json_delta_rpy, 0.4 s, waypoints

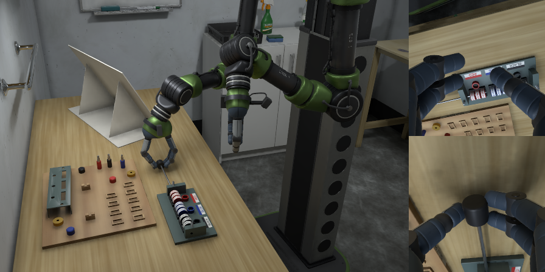R 499 7 27, 2 20 -98, -99 10 0, 17, tips 0 -18 145, 12 16 145, -12 16 145. L 362 240 190, 0 0 -100, 42 91 0, 25, tips 0 22 145, 12 -20 146, -12 -21 147. Base. Camera 811 1077 710, -35 -81 -47, -92 39 1

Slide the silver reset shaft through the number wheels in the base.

{"right": {"position": {"x": 1.3, "y": 12.6, "z": -0.3}, "rotation": {"roll": 0.2, "pitch": -0.1, "yaw": 1.0}, "grip": 0.02, "thumb": {"thumb_x": 0.0, "thumb_y": 21.0, "thumb_z": -9.0}, "index": {"index_x": 0.0, "index_y": -18.4, "index_z": -8.0}, "middle": {"middle_x": 0.0, "middle_y": -18.2, "middle_z": -8.0}}, "left": {"position": {"x": -0.1, "y": 0.3, "z": 0.0}, "rotation": {"roll": 0.0, "pitch": 0.0, "yaw": -0.2}, "thumb": {"thumb_x": 0.0, "thumb_y": -0.3, "thumb_z": 0.0}, "index": {"index_x": 0.0, "index_y": -0.9, "index_z": 0.8}, "middle": {"middle_x": 0.0, "middle_y": 0.3, "middle_z": -0.3}}, "base": {"forward": 0.2, "left": 0.8, "turn_left": 0.0}}
